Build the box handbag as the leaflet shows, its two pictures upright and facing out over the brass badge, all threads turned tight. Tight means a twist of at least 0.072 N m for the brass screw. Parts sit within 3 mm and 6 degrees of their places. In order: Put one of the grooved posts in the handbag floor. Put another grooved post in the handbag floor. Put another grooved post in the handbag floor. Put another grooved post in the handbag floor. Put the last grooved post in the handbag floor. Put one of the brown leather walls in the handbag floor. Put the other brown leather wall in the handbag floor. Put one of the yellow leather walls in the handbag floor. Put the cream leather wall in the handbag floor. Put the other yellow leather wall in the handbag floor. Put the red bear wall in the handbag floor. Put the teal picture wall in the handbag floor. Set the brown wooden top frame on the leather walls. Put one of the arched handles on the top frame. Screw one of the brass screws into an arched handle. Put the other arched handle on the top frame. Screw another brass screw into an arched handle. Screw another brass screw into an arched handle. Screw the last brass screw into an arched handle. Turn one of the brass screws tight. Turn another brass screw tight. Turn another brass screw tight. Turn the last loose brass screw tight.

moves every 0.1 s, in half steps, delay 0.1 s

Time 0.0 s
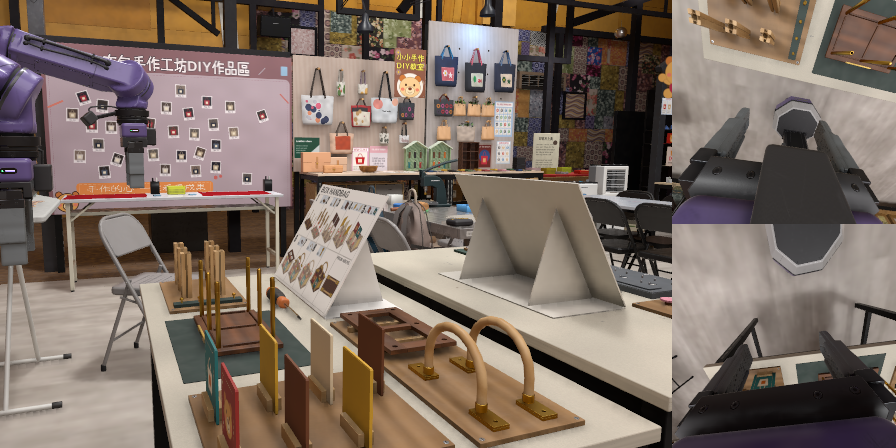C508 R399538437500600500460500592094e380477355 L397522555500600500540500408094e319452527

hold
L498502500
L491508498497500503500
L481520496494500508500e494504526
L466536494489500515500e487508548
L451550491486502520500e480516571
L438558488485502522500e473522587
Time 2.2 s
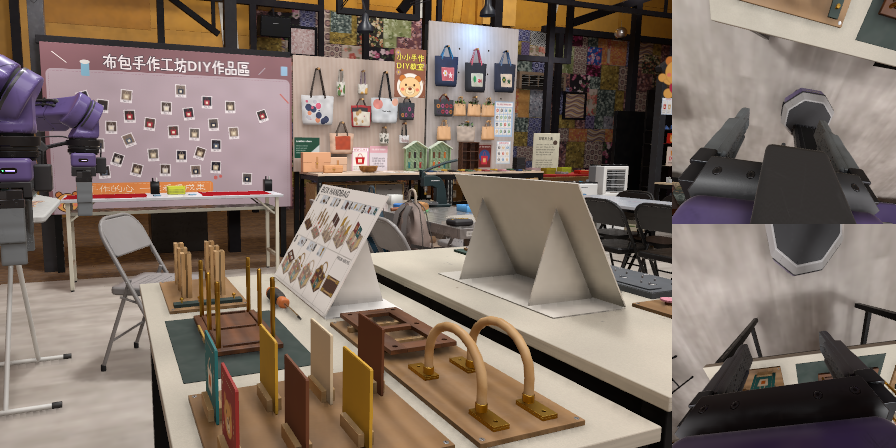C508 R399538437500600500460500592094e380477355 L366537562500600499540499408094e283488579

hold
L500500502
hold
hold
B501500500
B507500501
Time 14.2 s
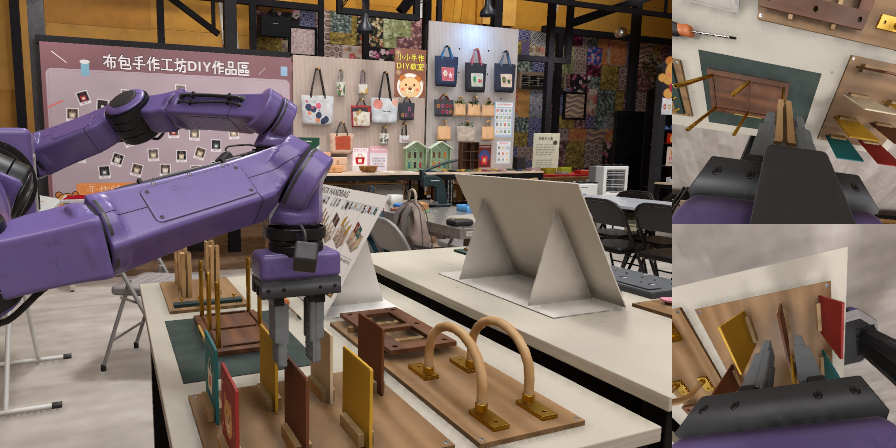C508 R495563410500600500407500464030e427525363 L478542499501600500536500407027e404485540

L498514500
L500516500
L500516500
L500516500
L498514500
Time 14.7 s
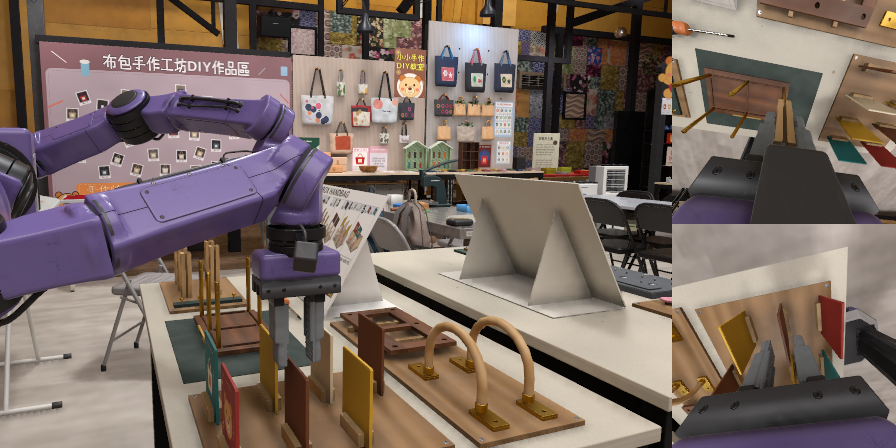C508 R495563410500600500407500464030e427525363 L477545499501600500536500407027e404486540

hold
hold
hold
L500510500
L500522500
L500548500
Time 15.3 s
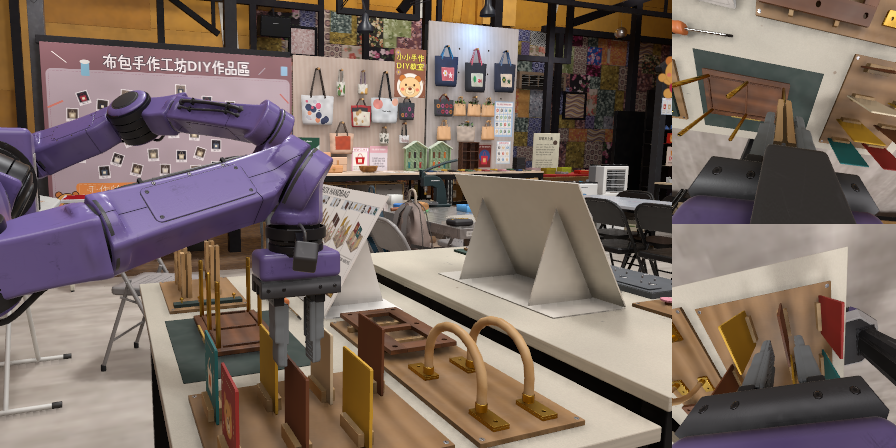C508 R495563410500600500407500464030e427525363 L477547499501600500536499407027e404486540

L500570500e510530508
L500590500e513540509
L500598500e514544507
L500592500e512542505
L498580500
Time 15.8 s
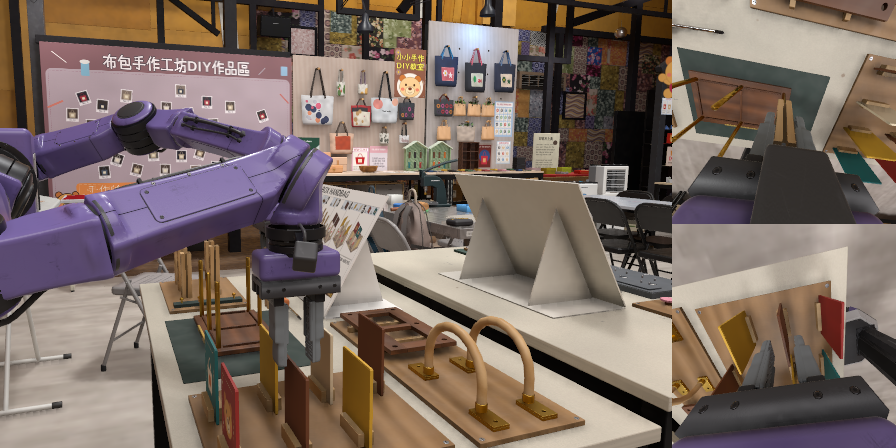C508 R495563410500600500407500464030e427526363 L477562499500600500536500407027e407493541

L498562500
L498548500
L500536500
L500526500502500500523
L500516500
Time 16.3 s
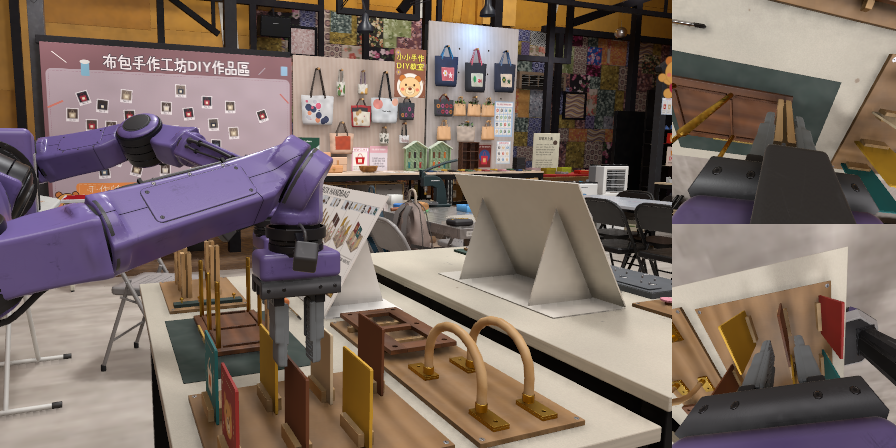C508 R495563410500600500407500464030e427526363 L477574499501600500536500407027e408498541

hold
hold
hold
hold
L500490500
L500476500
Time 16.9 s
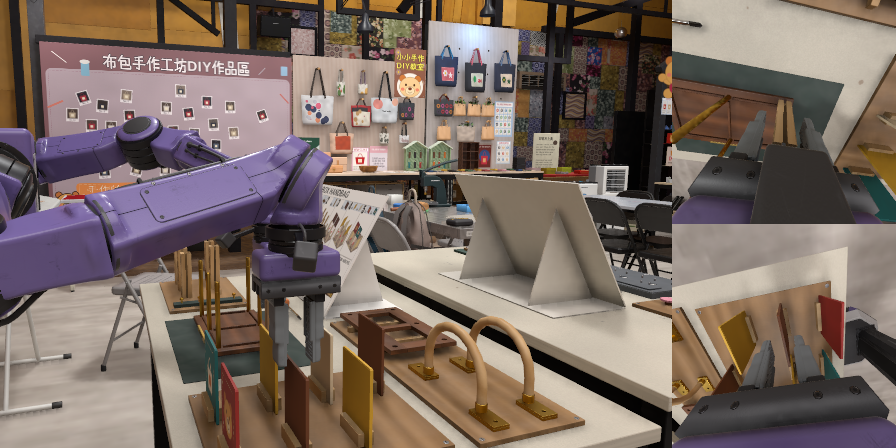C508 R495563410500600500407500464030e427526363 L477575499501600501536500407050e408498541

L500450500
L498428500
L496412501e488460509
L494408508
L483420525
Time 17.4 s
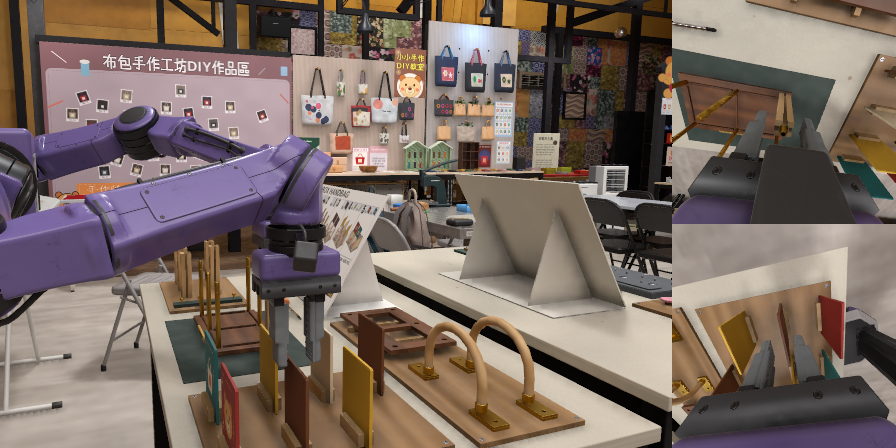C508 R495563410500600500407500464030e427525363 L477562499501600501536500407050e406492542

L470438544
L449460570
L432478593e450448607
L419490610e439454622
L413498618e431464624
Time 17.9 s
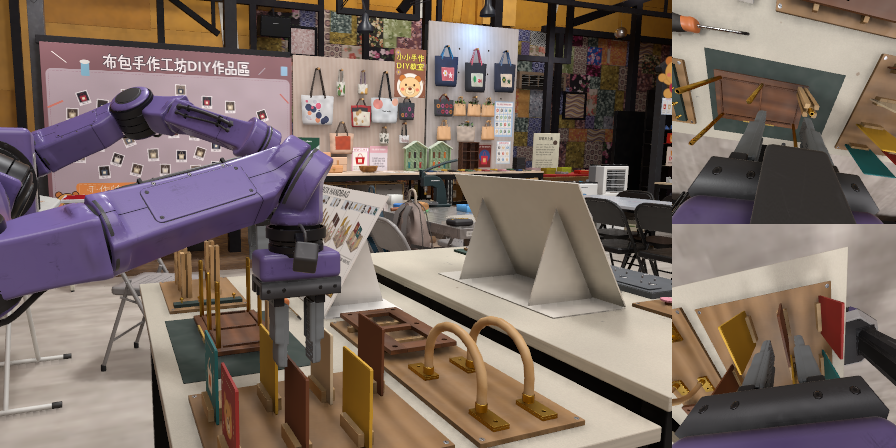C508 R495563410500600500407500464030e427526363 L468553512502600501536500407050e398481558

L412500620e423470617
L412502620e417478608
L411504618e412486603
L412504620
L412506620
